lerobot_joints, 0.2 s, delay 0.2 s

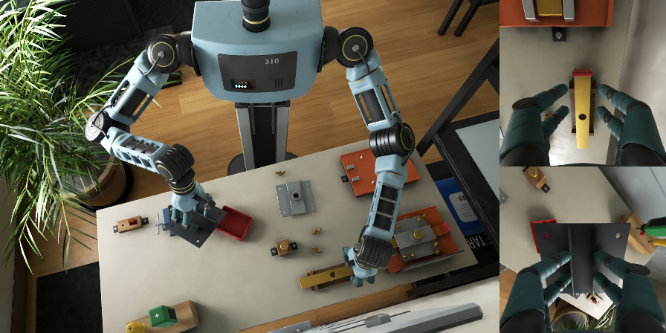R joints 44 48 -44 126 -124 102 -91, 437 -171 239, 28 3 -96, 82 -52 22, 33, tips 19 -24 130, 19 25 131, -19 24 131, -19 -25 131. L joints 43 31 -42 67 -133 91 34, 541 285 67, 0 0 -100, 97 25 0, 41, tips 19 29 131, 19 -29 131, -19 -29 131, -19 29 131. Torso joints 831. Base. Camera 720 46 1138, -43 -7 -90, -1 100 -7
{"right_j1.pos": 43.6, "right_j2.pos": 48.0, "right_j3.pos": -44.3, "right_j4.pos": 125.8, "right_j5.pos": -123.7, "right_j6.pos": 102.0, "right_j7.pos": -91.3, "right_grip.pos": 29, "right_thumb_x.pos": 18.6, "right_thumb_y.pos": -24.2, "right_thumb_z.pos": 130.3, "right_index_x.pos": 18.6, "right_index_y.pos": 24.6, "right_index_z.pos": 130.6, "right_middle_x.pos": -18.6, "right_middle_y.pos": 24.2, "right_middle_z.pos": 130.8, "right_ring_x.pos": -18.6, "right_ring_y.pos": -24.5, "right_ring_z.pos": 130.7, "left_j1.pos": 43.3, "left_j2.pos": 30.6, "left_j3.pos": -42.1, "left_j4.pos": 67.5, "left_j5.pos": -132.9, "left_j6.pos": 90.5, "left_j7.pos": 34.4, "left_grip.pos": 37, "left_thumb_x.pos": 18.6, "left_thumb_y.pos": 28.8, "left_thumb_z.pos": 131.1, "left_index_x.pos": 18.6, "left_index_y.pos": -28.8, "left_index_z.pos": 131.1, "left_middle_x.pos": -18.6, "left_middle_y.pos": -29.0, "left_middle_z.pos": 131.1, "left_ring_x.pos": -18.6, "left_ring_y.pos": 29.0, "left_ring_z.pos": 131.1, "t1.pos": 830.6, "forward.pos": 0.0, "left.pos": 0.0, "turn_left.pos": 0.0}

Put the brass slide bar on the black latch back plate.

{"right_j1.pos": 46.0, "right_j2.pos": 48.8, "right_j3.pos": -46.8, "right_j4.pos": 127.6, "right_j5.pos": -121.6, "right_j6.pos": 101.5, "right_j7.pos": -90.0, "right_grip.pos": 16, "right_thumb_x.pos": 18.6, "right_thumb_y.pos": -15.4, "right_thumb_z.pos": 127.9, "right_index_x.pos": 18.6, "right_index_y.pos": 11.2, "right_index_z.pos": 127.0, "right_middle_x.pos": -18.6, "right_middle_y.pos": 8.8, "right_middle_z.pos": 126.2, "right_ring_x.pos": -18.6, "right_ring_y.pos": -10.7, "right_ring_z.pos": 127.0, "left_j1.pos": 43.1, "left_j2.pos": 30.6, "left_j3.pos": -42.1, "left_j4.pos": 67.3, "left_j5.pos": -133.1, "left_j6.pos": 90.1, "left_j7.pos": 34.3, "left_grip.pos": 38, "left_thumb_x.pos": 18.6, "left_thumb_y.pos": 28.5, "left_thumb_z.pos": 131.3, "left_index_x.pos": 18.6, "left_index_y.pos": -29.3, "left_index_z.pos": 131.4, "left_middle_x.pos": -18.6, "left_middle_y.pos": -29.4, "left_middle_z.pos": 131.4, "left_ring_x.pos": -18.6, "left_ring_y.pos": 29.4, "left_ring_z.pos": 131.4, "t1.pos": 829.5, "forward.pos": -0.2, "left.pos": -0.1, "turn_left.pos": 0.0}
